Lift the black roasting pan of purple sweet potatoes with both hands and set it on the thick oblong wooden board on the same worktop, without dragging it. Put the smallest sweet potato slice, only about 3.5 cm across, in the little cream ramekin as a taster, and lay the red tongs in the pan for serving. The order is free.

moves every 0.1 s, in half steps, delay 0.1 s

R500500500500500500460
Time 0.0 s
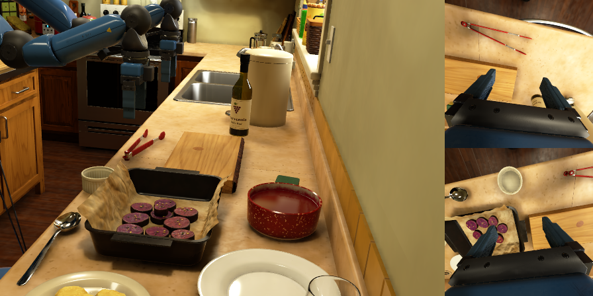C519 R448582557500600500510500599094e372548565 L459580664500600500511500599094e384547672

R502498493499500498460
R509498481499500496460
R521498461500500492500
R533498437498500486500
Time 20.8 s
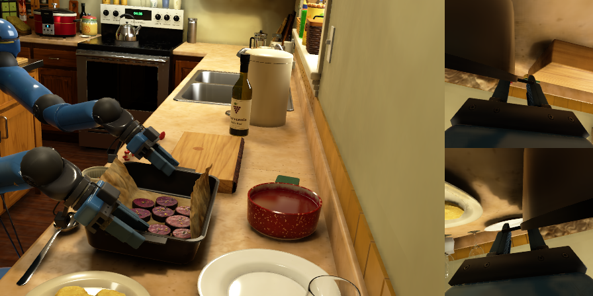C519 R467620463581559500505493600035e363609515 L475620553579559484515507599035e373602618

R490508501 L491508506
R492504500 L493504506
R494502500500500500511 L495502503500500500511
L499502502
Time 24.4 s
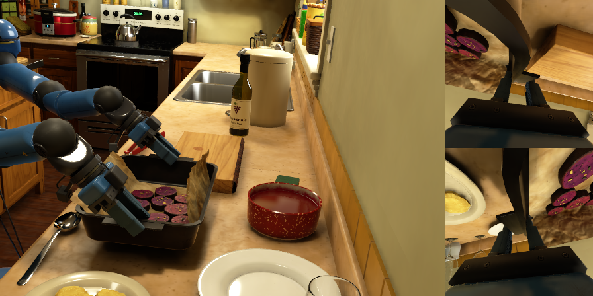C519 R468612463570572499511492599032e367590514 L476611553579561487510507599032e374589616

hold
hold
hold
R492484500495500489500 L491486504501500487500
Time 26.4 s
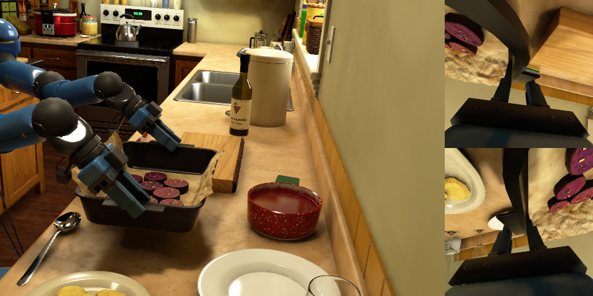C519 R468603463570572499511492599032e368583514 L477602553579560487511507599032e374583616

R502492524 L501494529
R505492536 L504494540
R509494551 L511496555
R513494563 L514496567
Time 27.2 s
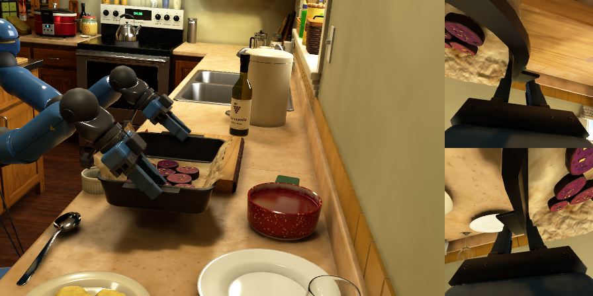C519 R475603490570572498510492599032e374601527 L483602580578560486511508599032e381606629

R523492602 L524494605
R520494600 L522496606
R520494600 L521496604
R520492598 L523494603
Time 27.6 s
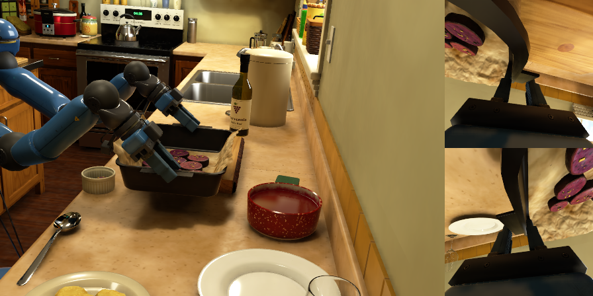C519 R480603512570571498511492599032e379607539 L489602602578561486511508599032e385613640

R522492600 L523494603
R522494600 L523494603
R520494600 L523494603
R520492600 L521494604
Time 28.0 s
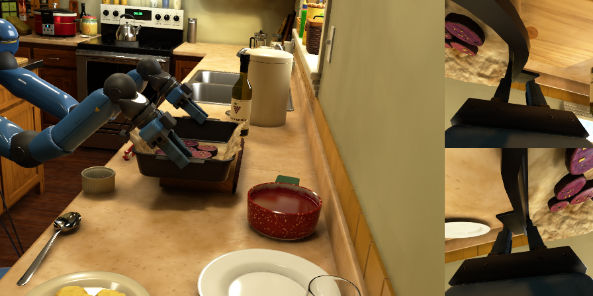C519 R486603534570571498511492599032e383608551 L495602624578561486511508599032e389616653

R521492596 L520494600
R520492592 L521492596
R516494583 L519492586
R513494571 L516494576
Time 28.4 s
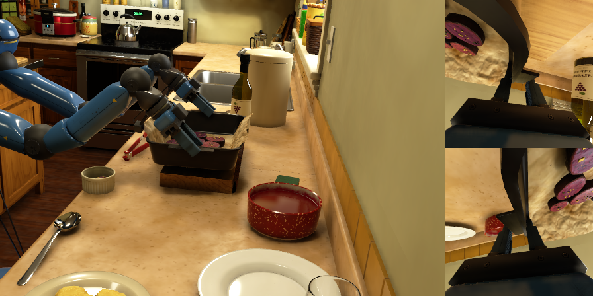C519 R492603555570571498511492599032e385607563 L500602645578561486511508599032e392616665

R511498555 L512498559
R507502542 L508502545
R502506524 L503506528
R498508509 L499508513
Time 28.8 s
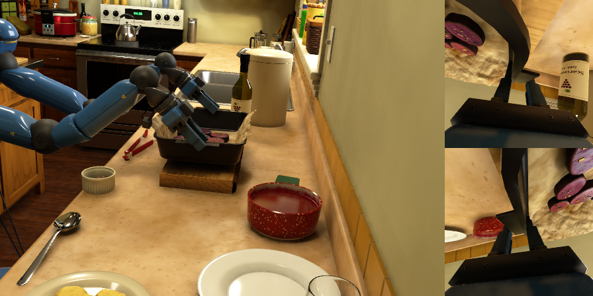C519 R494604565570571498510492599032e386606569 L503604655578561486511508599032e393616671

hold
R495496497 L496496501
hold
hold
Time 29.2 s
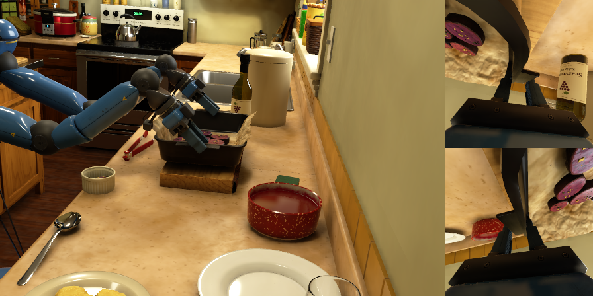C519 R494606565570571499510492599032e386607569 L503605655578561487511508599032e393617671

R495498497 L497498503
R495504497 L496504501
R495510497 L496510501
R495510497 L496510501
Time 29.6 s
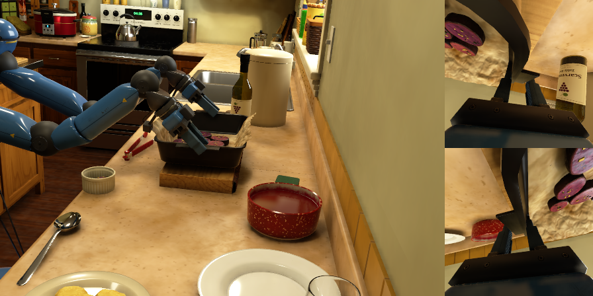C519 R494608566570571499510492599032e385609569 L503607656578561487511508599032e392619671

R495508497 L496508501
R495506497 L496506501
R495506497 L496506501
R497506497498500501518 L498506501503498497518
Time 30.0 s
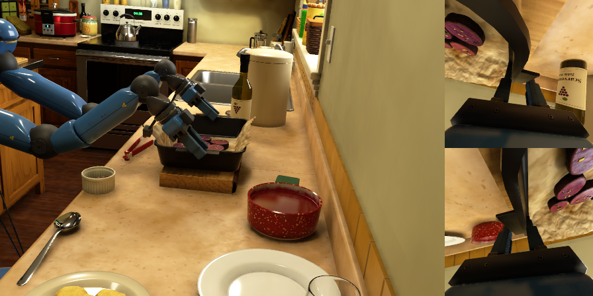C519 R494610566570571499510492599032e385610569 L503610656578561487510508599032e391620671

L498502501
hold
R497502497
L499502498501500502500
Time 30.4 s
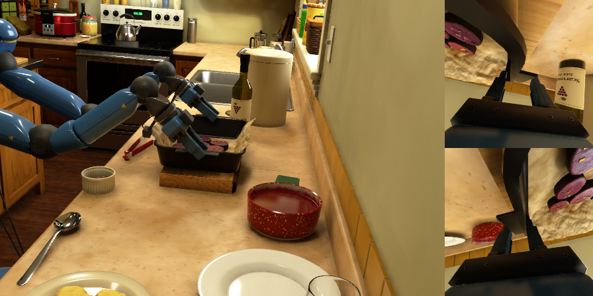C519 R494611565570571498510492599046e384610569 L502610656579560488510507599050e391621671

hold
L500500500500500500500
hold
hold
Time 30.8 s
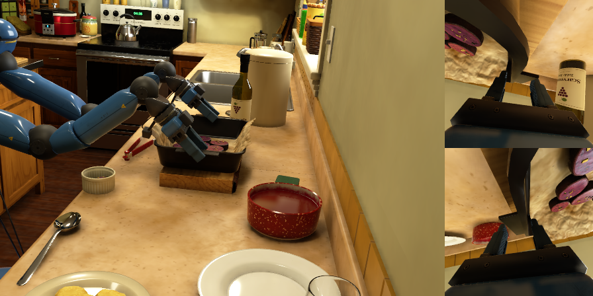C519 R494611565570571498510493599050e384611569 L503610656579560488510507599050e391621671

L498498499
hold
hold
R500494500 L500494500
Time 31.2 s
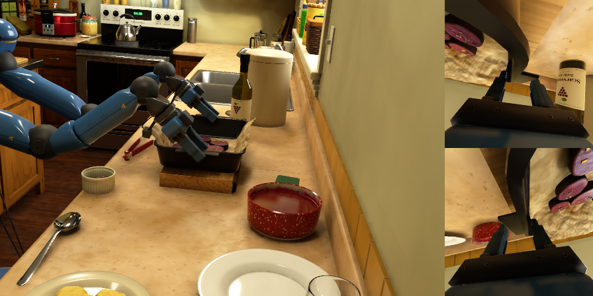C519 R494611565570571498510493599050e384611569 L502610656579560488510507599050e391621671

R500484500e500482500 L500484500e500484500
R498472501e500470500 L500472500e498472501
R498462499e500462500 L498462501e498464501
R498456499e502456499 L498456501e500458500
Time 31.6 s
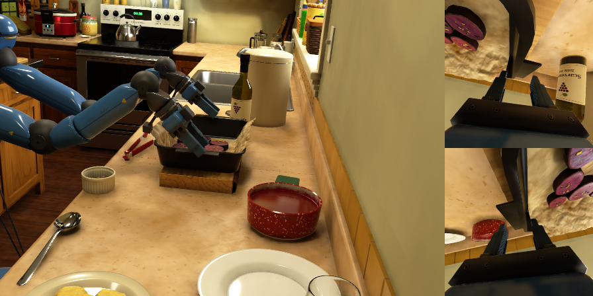C519 R494605565570571498510493599050e385605569 L502604656579560488510507599050e391615671

R498446501e502448499 L498446501e502452499
R498446501e502448501 L498446501e502450499
R500450500e502450501 L500450500e502454499
R500456500e502454499 L500456500e502456499
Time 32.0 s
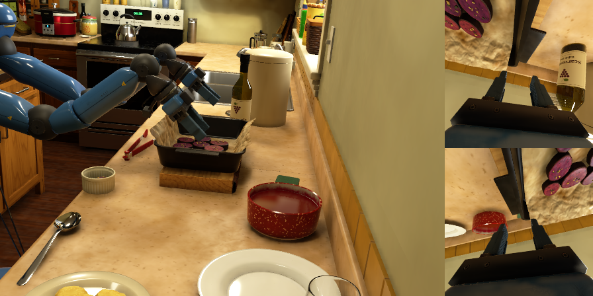C519 R494594565570571498510493599050e385594569 L502593656579560488510507599050e392604671

R498458501e500458500 L500458500e500458500
R498458501e500458500 L500458500e500458500
R500458500e500456500 L498458501e500460500
R500458500e500456500 L498458501e500460500
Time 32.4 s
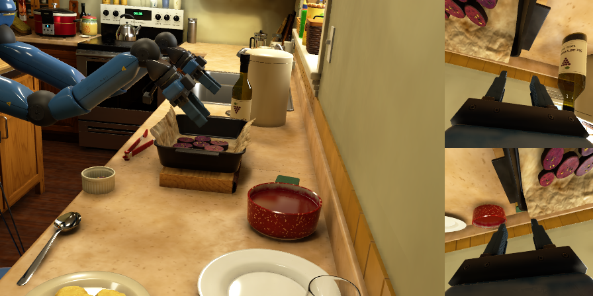C519 R494584565570571498510493599050e385584569 L502583656579560488510507599050e392595671

R498456501e500456500 L500454500e500456500
R498456501e500456500 L500456500e500456500
R500456500e500456500 L498456501e500458500
R500456500e500456500 L498456501e500460500
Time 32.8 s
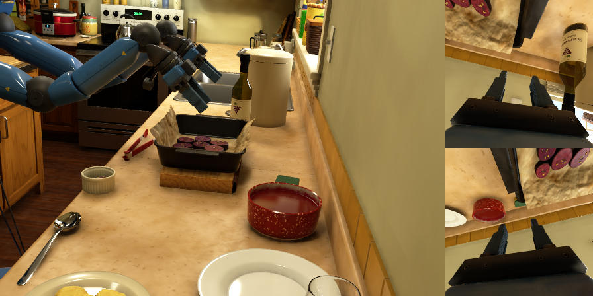C519 R494574565570571498510493599050e385574569 L502574656579560488510507599050e392585671

R498458501e500458500 L500458500e500460500
R498458501e500458500 L500458500e500458500
R500458500e500456500 L500458500e500458500
R500462500e500460500 L498462501e498462501
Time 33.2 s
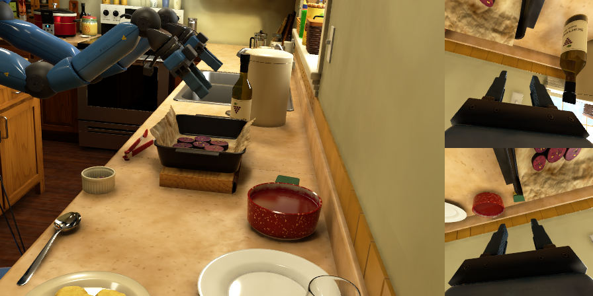C519 R494565565570571498510493599050e385565569 L503564656579560488510507599050e392575671

R498472501e498468501 L498472501e496470501
R498484501e498480501 L500482500e498480501
R500492500
hold
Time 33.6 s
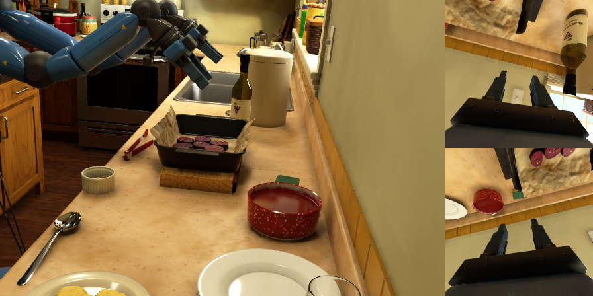C519 R494561565570571498510493599050e384561569 L502560656579560488510507599050e391571671

hold
hold
hold
R492498494 L487504497497496503476
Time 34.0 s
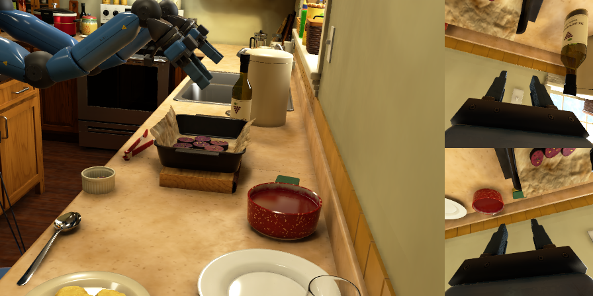C519 R494561565570571498510493599050e384561569 L503560656579560488510507599050e391571671

R483498484 L476514496491490506500
R471498470 L465528493486484510500
R462500458 L454536490483480513500
R457500454 L449538489479478514500
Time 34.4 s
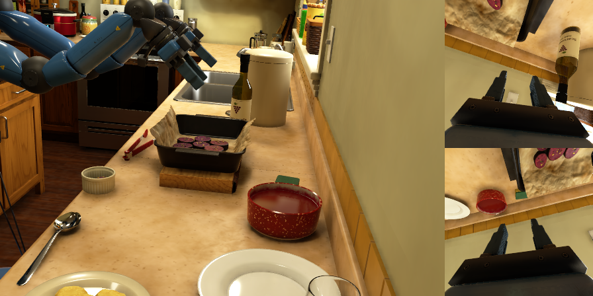C519 R488561559570571498510493599050e382566566 L495566654576565490498517598037e388577669

R457498456 L448540491479478514500
R468498467 L448540491479478516500
R483498482 L447540489479478516500
R492500492 L450540491479478516500
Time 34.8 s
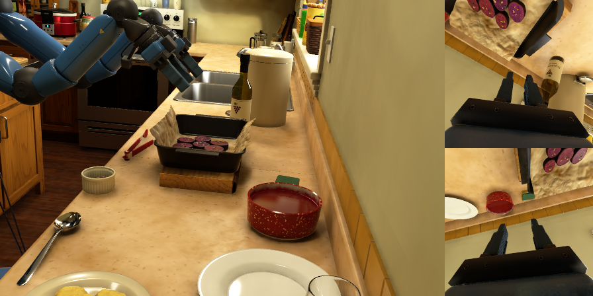C519 R481561552570571498510493599050e380571561 L483575652570571492478532592026e382585668

L450542491479478516500
L450540491479478516500
L447540489479478516500
L447540487479478516500
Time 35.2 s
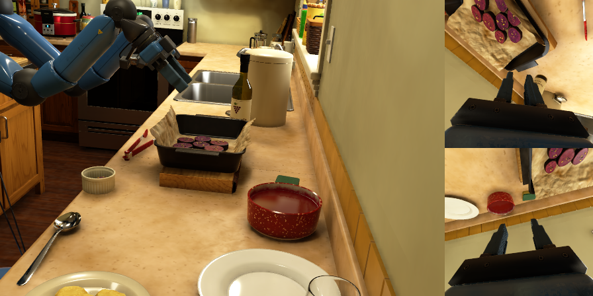C519 R481561551570571498510493599050e379571561 L472584650562578491459542581026e377592667

L449540487479478516500
L449540489479476516500
L449540489479476516500
L447540489479478516500
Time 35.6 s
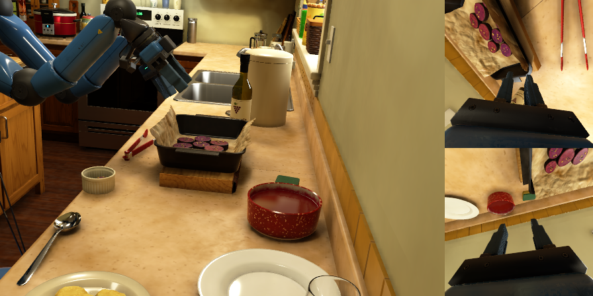C519 R481561551570571498510493599050e380571561 L460594647554583489440548564026e370598667

L447538489479478514500
L449538487479478514500
L449540487479478516500
L449540487479478516500
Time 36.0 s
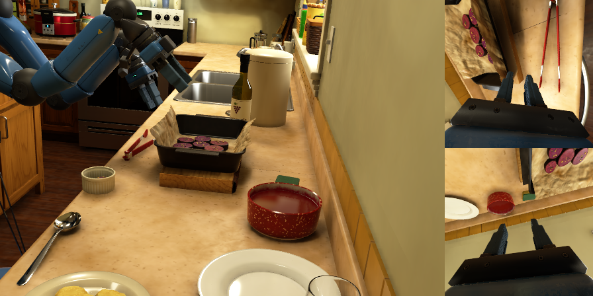C519 R481561551570571498510493599050e380571561 L449603644547587483425549544026e363604668

L449540489479478516500
L451542488480478518500
L454544490482480519500
L461548492485480523500
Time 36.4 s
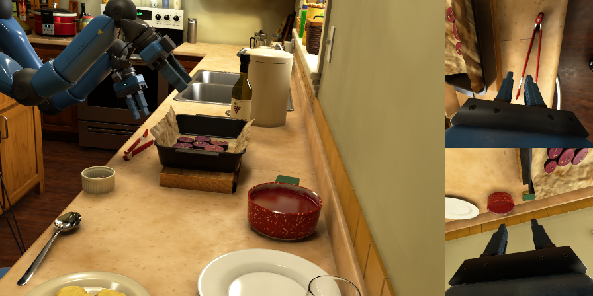C519 R481561551570571498510493599050e380571561 L438612642539589477413543523026e355610669

L467550494490482525500
L478542495496488524500
L489530499498494517500
L496514501498498509500
